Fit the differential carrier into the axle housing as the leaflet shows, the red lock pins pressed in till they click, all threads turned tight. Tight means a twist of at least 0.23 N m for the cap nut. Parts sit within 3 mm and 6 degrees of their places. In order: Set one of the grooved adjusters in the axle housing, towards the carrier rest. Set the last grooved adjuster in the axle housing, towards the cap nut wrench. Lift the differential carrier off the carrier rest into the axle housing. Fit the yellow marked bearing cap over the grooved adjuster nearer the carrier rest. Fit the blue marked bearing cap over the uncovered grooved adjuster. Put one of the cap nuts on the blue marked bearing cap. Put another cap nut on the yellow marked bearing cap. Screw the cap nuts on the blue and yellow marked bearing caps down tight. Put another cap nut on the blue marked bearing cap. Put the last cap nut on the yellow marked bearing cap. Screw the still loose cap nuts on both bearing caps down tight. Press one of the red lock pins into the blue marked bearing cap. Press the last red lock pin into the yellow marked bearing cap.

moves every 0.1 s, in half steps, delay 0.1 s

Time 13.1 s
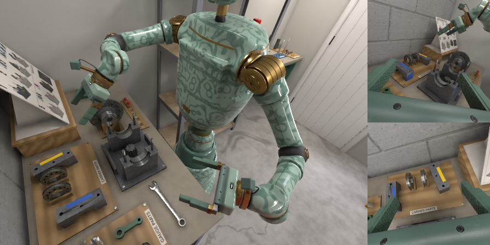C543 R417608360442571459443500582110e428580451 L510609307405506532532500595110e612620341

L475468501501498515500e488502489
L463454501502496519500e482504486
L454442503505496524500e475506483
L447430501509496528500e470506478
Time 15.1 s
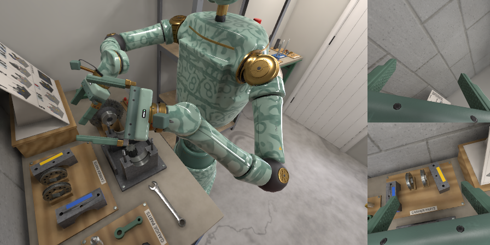C543 R417608360442571459443500582110e428580451 L451563316402488483495436577110e568601307

L493582533500494439500e473440470
L509584526494492440500e477440475
L525580517488492440500e480442480
L537572508483492442500e485446483
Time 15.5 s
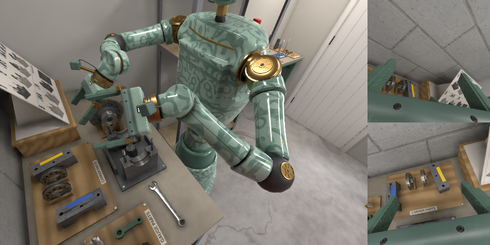C543 R417608360442571459443500582110e428580451 L451579321405524478468445577110e564592303

L545566501483494445500e486450487
L548556495482494449500e490454488
L549544490481494455500e492458490
L547532487479496461500e493464493
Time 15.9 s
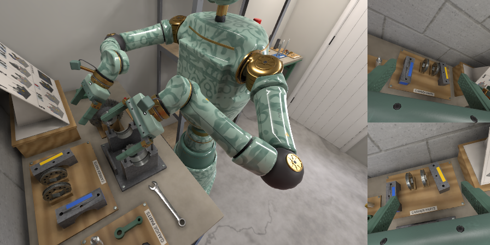C543 R417608360442571459443500582110e428580451 L460592321422554468448473581110e561582299

L543526488482496466500e497472493
L537518489487498473500e496476497
L528512491490498480500e496478497
L520508494493498486500
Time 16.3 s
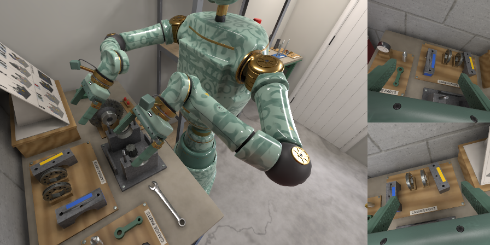C543 R417608360442571459443500582110e428580451 L469597318437566459443496582110e561575298

L511502496495500493500
hold
hold
hold
hold
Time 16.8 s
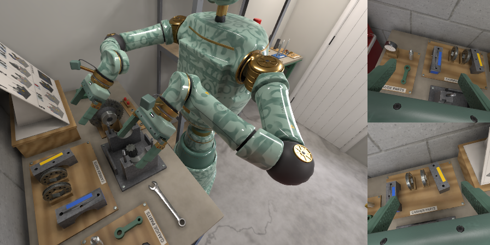C543 R417608360442571459443500582110e428580451 L471598317439567457442500582110e561574298

hold
hold
L502498502
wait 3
R500508500 L500508500
R500524500e496518499 L500524500e494524499
R500540500e490534498 L500540500500500498500e491542496
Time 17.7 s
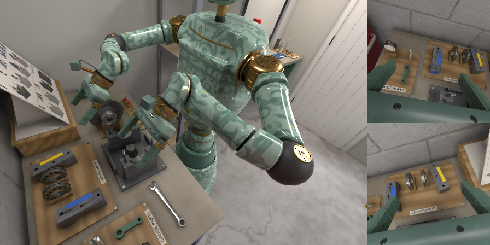C543 R417610360442571459443500582110e428582451 L471600318439567457442500582110e561576298

R500548500e489544496 L498548500e491550494
R500540500e489538496 L498540500e493544493
R502526502e489528496 L502526500e493534493
Re492510498
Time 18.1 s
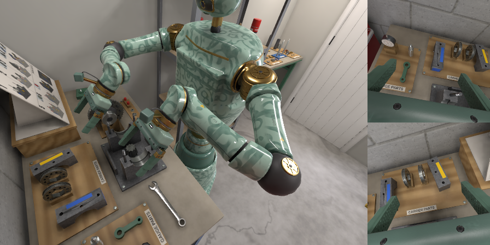C543 R417618360442571460443500582110e426588450 L470608317440568458443500582110e560584297

hold
L502498502
hold
hold
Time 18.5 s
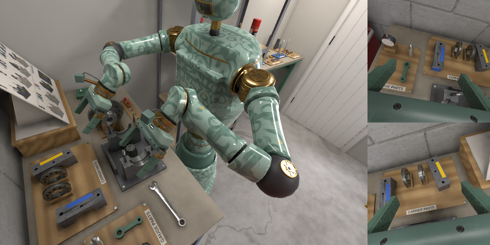C543 R417619360442571459443500582110e425590450 L471608318439567457442500582110e559585296

R480528476500500498460
R461556451502500498460
R446578432503500496460
R440586425503500496470
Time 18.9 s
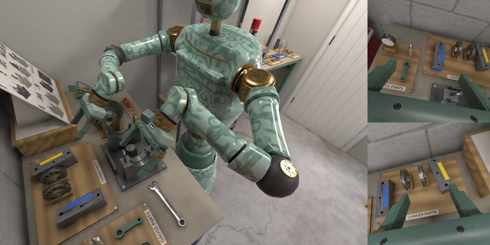C543 R410628351443572461443500582052e428593444 L470608318440567457442500582110e559586296

R441584427 L502500500500500502500
R448576434500498498500
R460558447500498498500
R471542463
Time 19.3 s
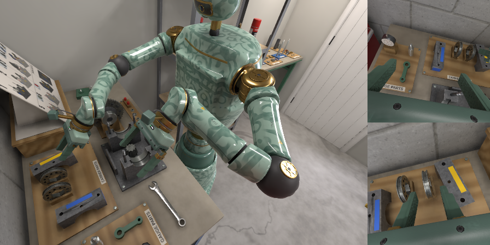C543 R399644337445574462443500582040e436597430 L471609317439567457442500582110e559586296

R486522481
R495508493
hold
hold
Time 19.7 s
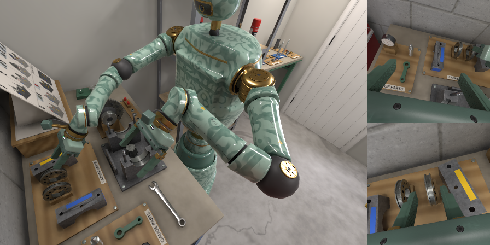C543 R397647334445574462443500582040e439598427 L471609318439567457442500582110e559586296

R486526491
R469554480500500498500
R468556475
R475544481
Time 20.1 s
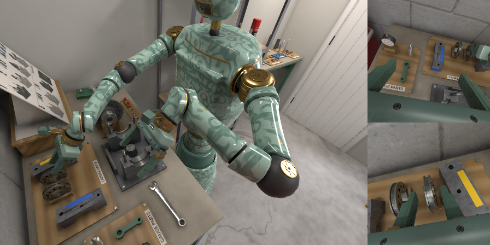C543 R392655331446575462443500582040e447598418 L471609317439567457442500582110e559586296

R486526491
R494510499
hold
R500500500
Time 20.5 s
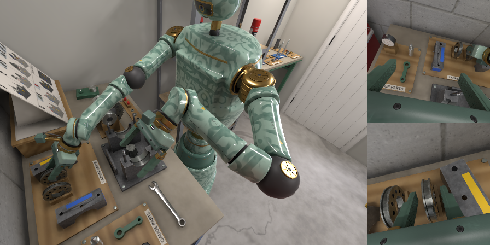C543 R390659330446575461442500582040e456597410 L471609317439567457442500582110e559586296

Re495502505
hold
hold
hold
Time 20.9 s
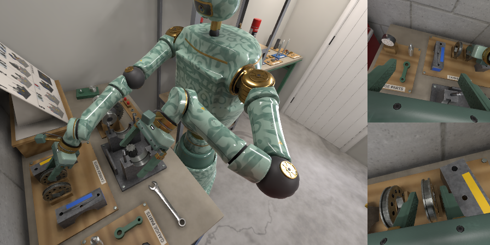C543 R390659330446575462443500582040e456597411 L471609317439567457442500582110e559586296

hold
R502500500500500500460
hold
hold
hold
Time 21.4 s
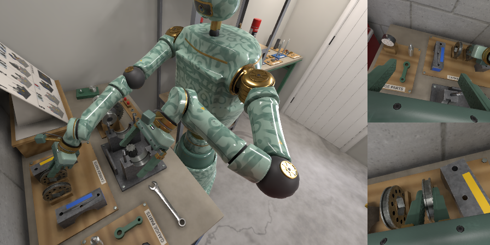C543 R390659330446574461442500582015e456597410 L471609317439567457442500582110e559586296

R500492500
R498458498
R502418500
R518404514
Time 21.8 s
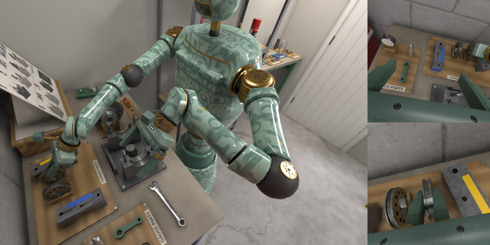C543 R390654329446575462443500582015e453597412 L470609317439567457442500582110e559586296

R537410528
R552420537
R575430554
R598442569
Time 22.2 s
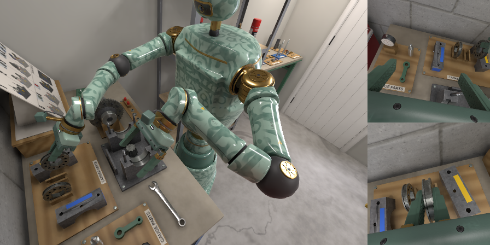C543 R401636337446575462443500582015e434593431 L470609317439567457442500582110e559586296

R609452577
R613460578
R615474578
R616486581e488498528
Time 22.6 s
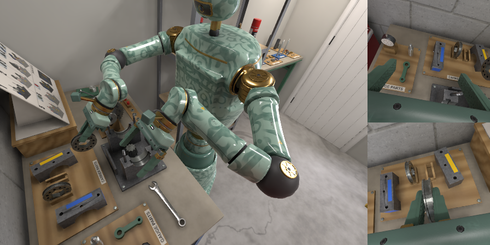C543 R424628354446575461442500582015e428594442 L471609317439567457442500582110e559586296

R616494583e492496519
R605496587e493494513
R569500594500500502500e487494532
R525502597
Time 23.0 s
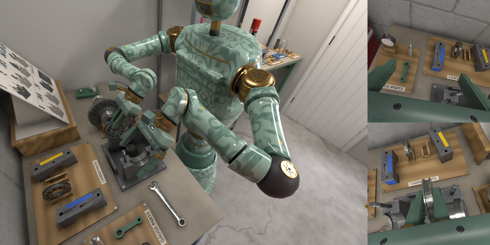C543 R443628369446575461442500582015e427593445 L471609317439567457442500582110e559586296

R492502582
R478502559
R484500529
hold
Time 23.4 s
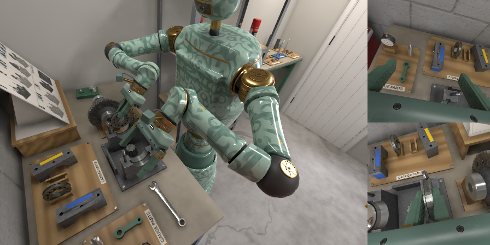C543 R441629384446574461442500582015e423593459 L470609318439567457442500582110e560586296

hold
hold
R500516502
R500536502
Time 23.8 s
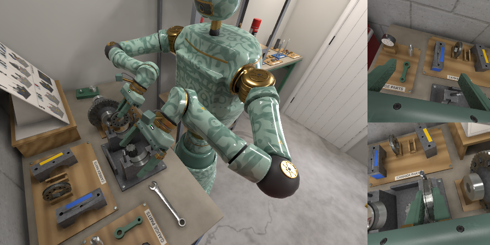C543 R441630384445574461442500582015e423594460 L471609317439567457442500582110e560586296

R499546504
R500546502
R502540502
R502532502
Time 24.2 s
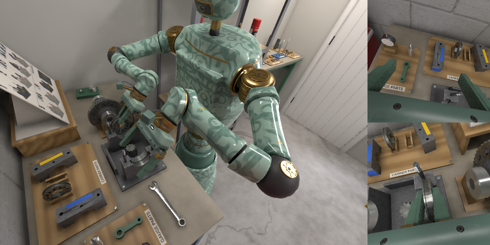C543 R441639384445574461442500582015e425599461 L471609317439567457442500582110e559586296

R502518502
hold
hold
hold
R500500498500500500525 L465520503500500498460
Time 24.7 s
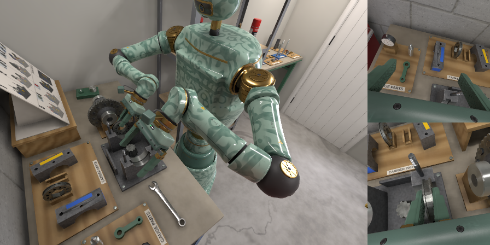C543 R441643385446575461442500582015e426602462 L471609318439567457442500582110e559586296

R498494498 L426542503501500496460
R496462501 L395560505503500496460
R489428506 L384568507503500496463
R469406512497500504500 L380570508503500496500
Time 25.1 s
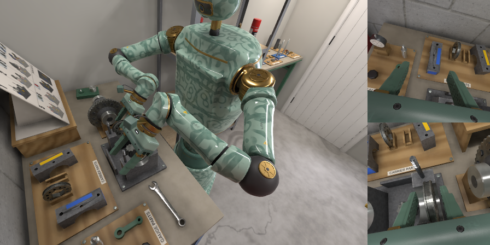C543 R441640385446575461442500582040e425600462 L457616318441569458442500582068e548591299

R443402521497500505500 L380570508503500496500
R416418532497500505500 L378570508503500496500
R401438537497500504500 L380570508
R401452537497500504500 L386566508502502498500
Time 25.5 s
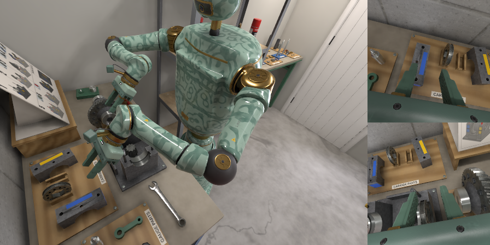C543 R427620390444572460442500582040e421587476 L429633319444572459442500581039e523599313

R412460533497500505500 L398558508502502498500
R432468525497500505500 L421542506
R449478518 L444530505500500500500
R473488511 L469516502
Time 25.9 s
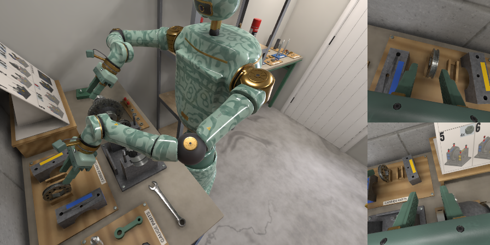C543 R410612396442570459442500582040e422584488 L410644320445574461442500582039e509600327

hold
R502498500
hold
hold
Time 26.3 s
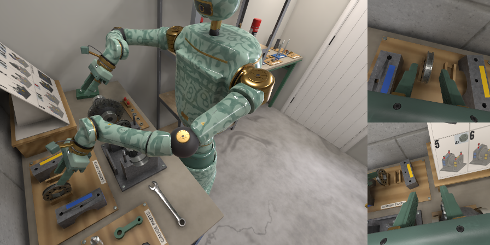C543 R408611396442570458442500582040e422584489 L407646320445574461442500581039e508599329

L500498500
L491512494
L477538485
L467556481
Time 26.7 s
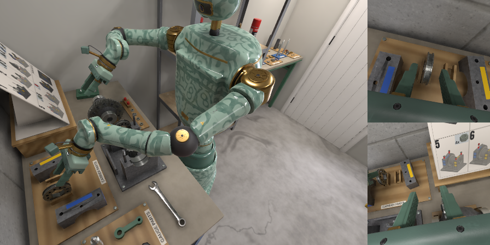C543 R408611396442570458442500582040e422584489 L404649319445574461442500581039e506600332

L465552481502502500500
L477534485
L491514492
hold
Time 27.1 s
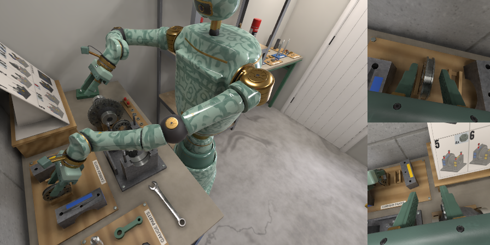C543 R408611396442570458442500582040e422584489 L399657316445575462443499582039e500600342

hold
hold
L500500502498500500460
hold
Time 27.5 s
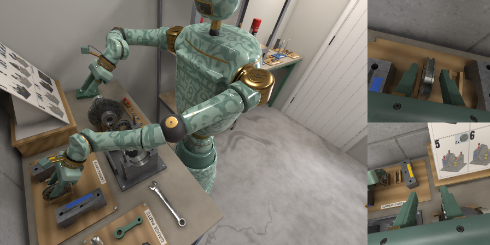C543 R408611396442570458442500582040e422584489 L399657316445574462443500582031e500600343

hold
L502498500
L502476500
L502436500
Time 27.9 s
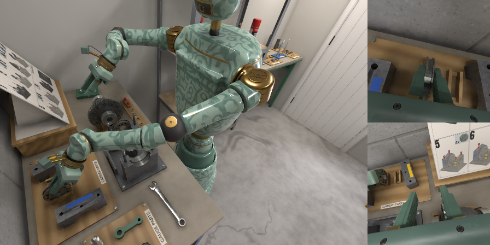C543 R408612396442570458442500582040e422584489 L399657316445574462443500582015e500600342

L512404511
L537394528
L561404543e549484418
L585422556502500500500
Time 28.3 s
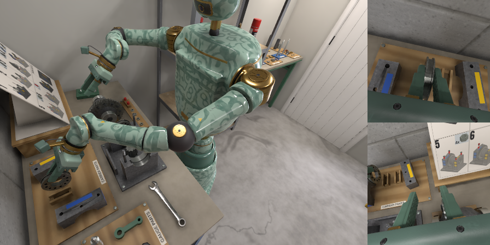C543 R408611396442570458442500582040e422584489 L406637321445574461443500582015e508596327

L600442569
L609454577
L612462580
L614474580
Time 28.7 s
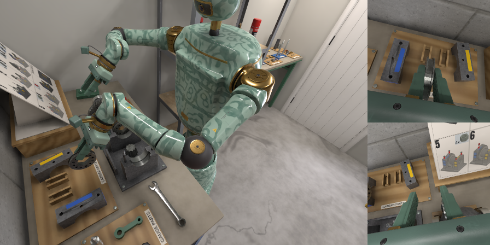C543 R408611396442570458442500582040e422584489 L425629334445574462443500582015e516597318

L616486581
L618494581
L615496566
L611498529
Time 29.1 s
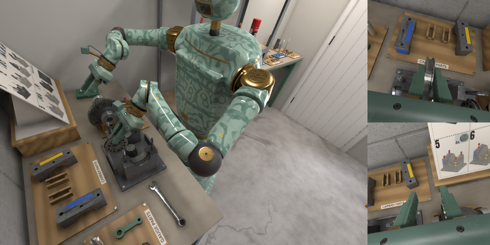C543 R408611396442570458442500582040e422584489 L450626350445574462443499582015e522598314

L598500489
L573502464
L545502460498498500500
L519498475
